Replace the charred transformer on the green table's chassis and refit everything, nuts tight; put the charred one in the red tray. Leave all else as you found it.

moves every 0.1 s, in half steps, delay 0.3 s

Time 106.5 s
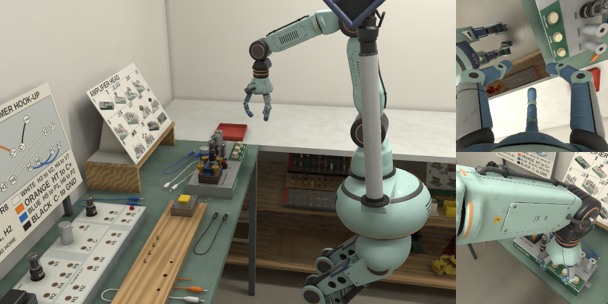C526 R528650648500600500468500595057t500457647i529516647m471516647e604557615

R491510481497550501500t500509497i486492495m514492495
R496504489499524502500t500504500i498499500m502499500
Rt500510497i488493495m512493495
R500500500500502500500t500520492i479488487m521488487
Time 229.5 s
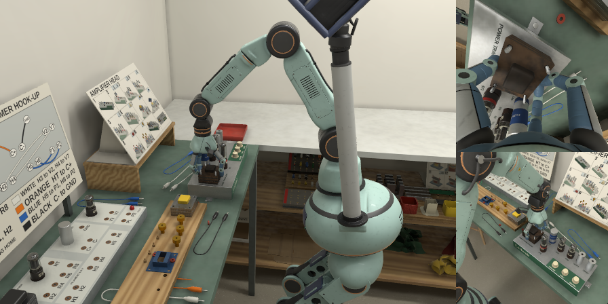C526 R476686598501600500402501520050t500438646i508517638m495517638e542567589

hold
Ri492471487m509468484
Ri493470488m508468485
Rt500553486i494470488m507467485
Ri496469488m506467486
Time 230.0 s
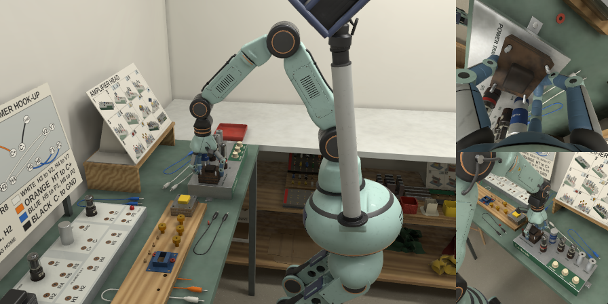C526 R475686598500600500402500520050t500438646i508517639m495517639e542567589

Rm505466486
Rt500552487i498468489m504466487
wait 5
R500492500
R500482500
R500466500
R500450500
R500444500
R501430498
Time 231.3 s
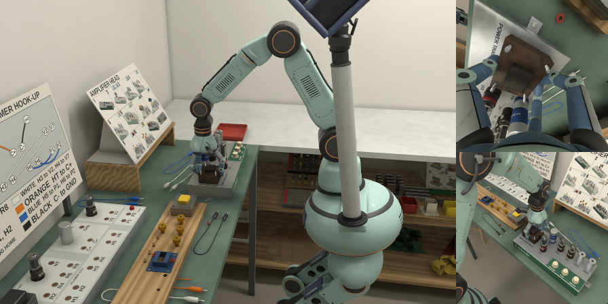C526 R475686598500600500402500520050t500438646i509516640m495517640e543567589

R501418498
R501412503
R504404515499494497500i498468488m503466486
R508402532499488497500
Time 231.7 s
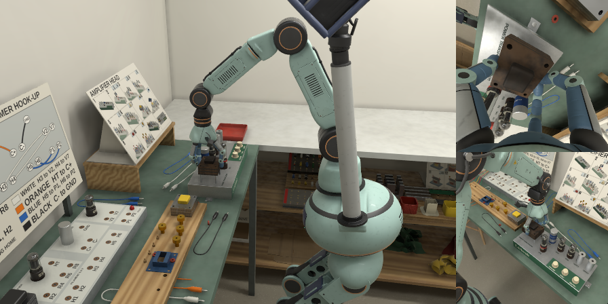C526 R475675598499600500402499519050t500438646i510516641m495517640e548564588

R515432564501476498500
R519464594501462498500
R521484608501458498500
R523492609501458498500
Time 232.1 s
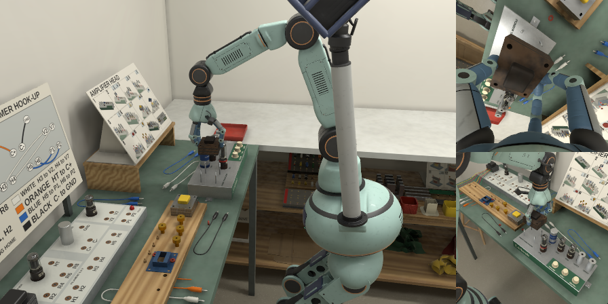C526 R476656601499600500401499515050t500438646i510516641m495517640e557560587

R523494609502456496500
R523494609502456496500
R523494609503456497500
R523492609503458499500
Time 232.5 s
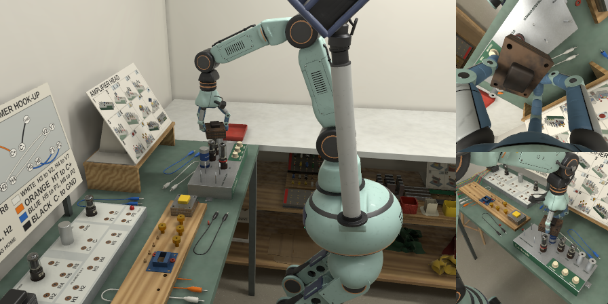C526 R481653626499600499402498481050t500438646i510516641m495517640e557561593

R524490612503456499500
R524492612503456497500
R523494609503458497500
R522496607503460497500
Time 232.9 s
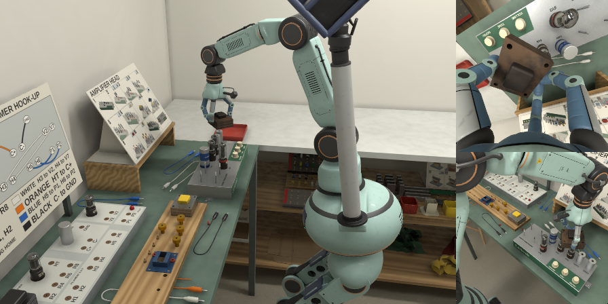C526 R485653646499600499411498454050t500438646i510516641m495517640e554563598

R522504607503460497500
R522514607503460499500
R522526602503464499500
R521536599505468498500
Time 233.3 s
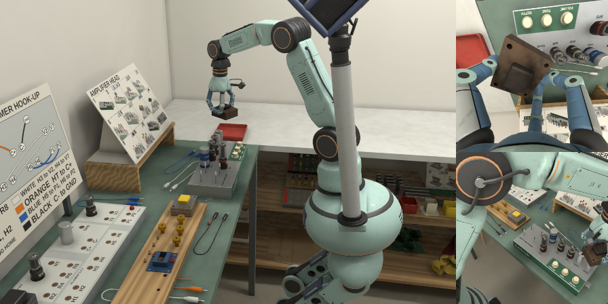C526 R490653670499600499431499428050t500438646i510516641m495517640e549568610

R520544597505472498500
R518546591503474499500
R519550590503474499500
R519552585504474500500
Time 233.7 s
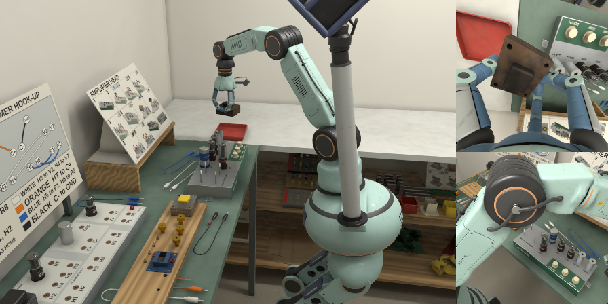C526 R495661693500600498454498411050t500438646i510516641m495517640e545578625

R514558570504480500500
R510558551504486500500
R504546526
R502530510504498500500
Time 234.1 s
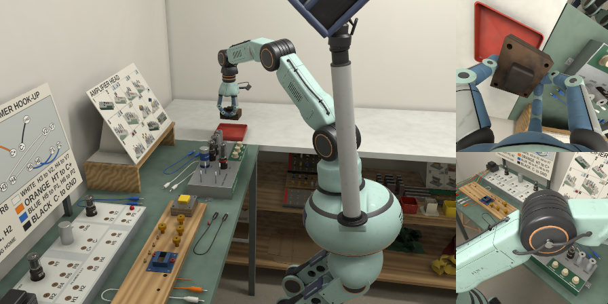C526 R500673713500600498473498404050t500438646i510516641m495517640e543592641

R500508500t500554487i478477478m521474475
hold
R499488497
R501490498504500500500
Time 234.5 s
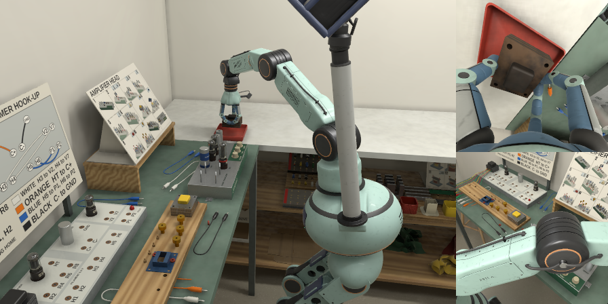C526 R501686721500600498480498402050t500438646i510516641m495517640e542602647

hold
Ri480474479m519472476
hold
hold
